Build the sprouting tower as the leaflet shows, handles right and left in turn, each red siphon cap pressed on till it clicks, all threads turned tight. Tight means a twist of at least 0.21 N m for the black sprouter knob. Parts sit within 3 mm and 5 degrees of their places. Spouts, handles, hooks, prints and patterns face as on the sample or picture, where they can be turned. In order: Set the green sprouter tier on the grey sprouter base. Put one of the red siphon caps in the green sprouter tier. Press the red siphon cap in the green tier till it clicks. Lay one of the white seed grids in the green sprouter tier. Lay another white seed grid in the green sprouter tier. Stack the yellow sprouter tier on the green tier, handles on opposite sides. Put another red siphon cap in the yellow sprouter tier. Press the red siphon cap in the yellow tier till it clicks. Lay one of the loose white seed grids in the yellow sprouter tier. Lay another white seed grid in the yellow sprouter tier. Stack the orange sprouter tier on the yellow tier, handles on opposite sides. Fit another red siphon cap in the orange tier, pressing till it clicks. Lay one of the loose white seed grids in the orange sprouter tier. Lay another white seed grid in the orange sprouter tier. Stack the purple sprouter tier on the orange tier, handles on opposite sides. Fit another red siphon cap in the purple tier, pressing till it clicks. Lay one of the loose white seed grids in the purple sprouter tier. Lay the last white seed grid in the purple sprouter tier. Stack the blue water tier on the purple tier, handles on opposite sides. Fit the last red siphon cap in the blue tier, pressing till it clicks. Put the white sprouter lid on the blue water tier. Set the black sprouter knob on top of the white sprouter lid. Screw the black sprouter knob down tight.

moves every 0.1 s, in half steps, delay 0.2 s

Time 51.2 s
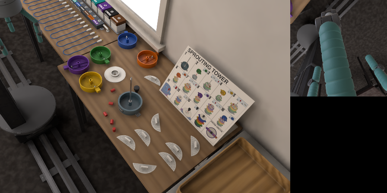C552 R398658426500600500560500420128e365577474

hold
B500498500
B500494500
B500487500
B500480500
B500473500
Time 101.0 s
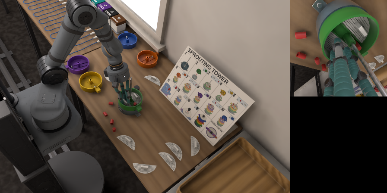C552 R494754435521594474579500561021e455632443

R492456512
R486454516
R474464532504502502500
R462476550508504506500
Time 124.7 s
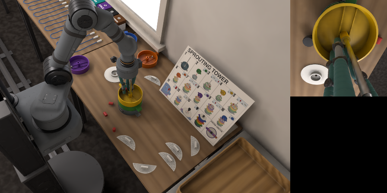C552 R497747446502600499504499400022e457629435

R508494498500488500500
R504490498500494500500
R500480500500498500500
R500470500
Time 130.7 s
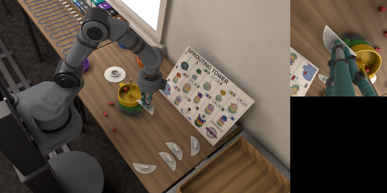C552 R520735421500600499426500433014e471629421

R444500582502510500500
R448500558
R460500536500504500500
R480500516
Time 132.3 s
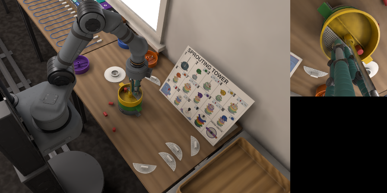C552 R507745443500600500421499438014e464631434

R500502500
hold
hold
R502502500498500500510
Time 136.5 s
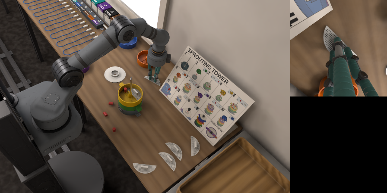C552 R534766484500600500444500417024e491661458

hold
R500500500498500500493
hold
hold
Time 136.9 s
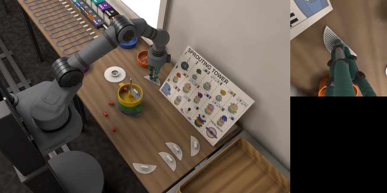C552 R534766484500600500444500417015e491661458

R500496500502500500504
R500488500
R500474500
R500462500
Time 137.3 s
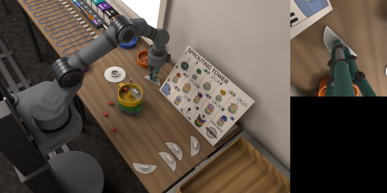C552 R534765484500600500444500417014e490661458

R494450496498492500500
R482444490498476500500
R466442482500456500500
R452446472500436500500
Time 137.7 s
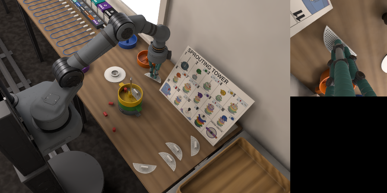C552 R533758484500600500446500416014e489656456

R444452468498424502500
R440458466498422502500
R440462468498422502500e448454476
R442460468498420502500
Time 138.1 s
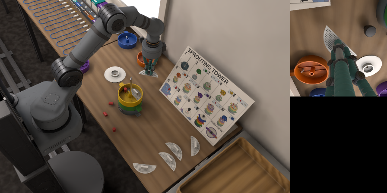C552 R524746479501600501487501401014e479643451

R440460468498420502500
R442462466498420502500
R442462466498420502500
R442460468498420502500
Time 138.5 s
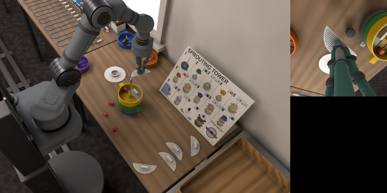C552 R511737472501600501544500410014e467633445

R442462468498422502500
R442462466498422502500
R446466464498422502500
R450468462498420502500
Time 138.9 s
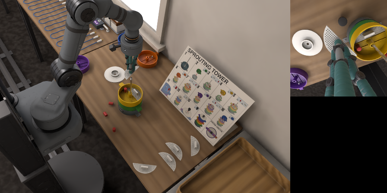C552 R499729465501600501587500450014e455625437

R456476456498420502500
R464486450498420502500e460492462
R482504440498424502500
R504524430498430500500
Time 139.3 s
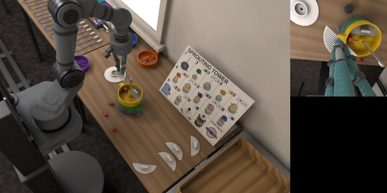C552 R488722457500600501600500506014e444621427

R526542426498444500500
R542552434498464502500
R544552450500480500500
R536540466500492498500
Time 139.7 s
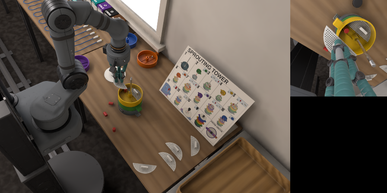C552 R488726443500600501584500554014e443621420

R522524480
hold
hold
hold
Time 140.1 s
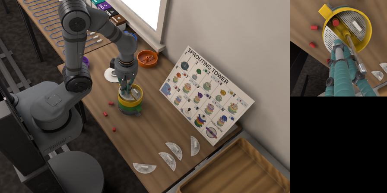C552 R495735435499600501579500562014e454621420

hold
R500510500
R498520502
R498528502
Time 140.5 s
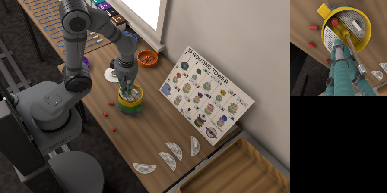C552 R496735435500600500579500561014e454621420

R498532500e520506516
R498532498e520508520
R498530500e520508518
R500522500e514508514
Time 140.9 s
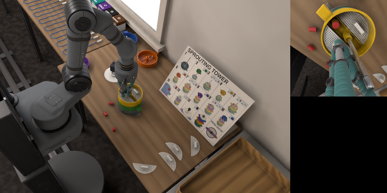C552 R495741435500600500579500561014e459622423

R502514500
hold
hold
R502506498
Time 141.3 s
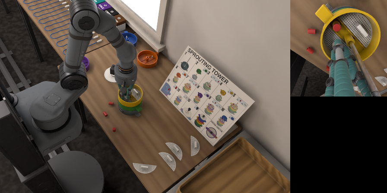C552 R495745435500600500579500561014e461623425

R500502498
R500502498502500498500
R500506498e498502506
R502508498e502506510
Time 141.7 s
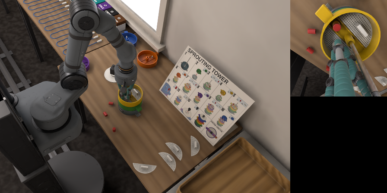C552 R495745435500600500579500561014e461623425

R502512500
hold
hold
R500506500
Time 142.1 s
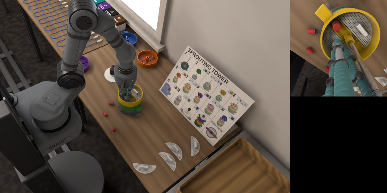C552 R495745435501600501579499561014e460624426

R500502500
hold
R500506500e500506508
R502510502
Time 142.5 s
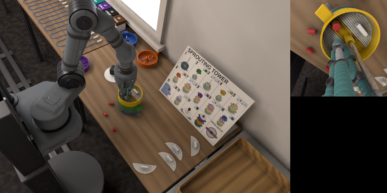C552 R495745435501600501579499561014e459624426

R502512502
hold
hold
R502512502500500500510
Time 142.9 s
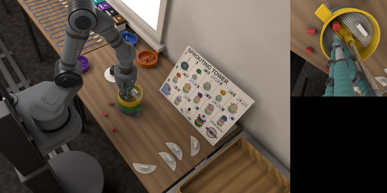C552 R495745435501600501579499561014e459624427

R502512502500500500507
hold
R500502500
R498494500
